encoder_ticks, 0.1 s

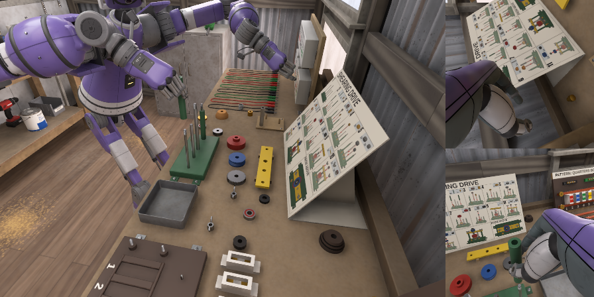R joints 121 71 -75 119 -98 59 -108, 521 -180 269, 8 57 -82, 99 -14 0, 6, tips 15 31 124, 16 59 125, 6 45 62, -10 43 56. L joints 144 57 -118 112 41 -55 9, 623 285 208, 53 63 -57, -71 70 11, 17, tips 15 -25 124, 15 -69 126, 6 -44 74, -10 -40 66. Torso joints 404. Base. Camera 970 -607 529, -49 66 -58, 81 59 0
3429,2858,1196,3400,938,2719,814,6,15,31,124,16,59,125,6,45,62,-10,43,56,3681,2696,700,3318,2513,1421,2152,17,15,-25,124,15,-69,126,6,-44,74,-10,-40,66,404,0,0,2048

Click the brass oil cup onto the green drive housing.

3396,2868,1185,3410,908,2685,819,0,16,41,121,17,50,121,6,45,62,-10,43,56,3614,2712,680,3241,2466,1593,2096,17,15,-24,124,15,-69,126,6,-44,74,-10,-40,66,404,0,0,2048
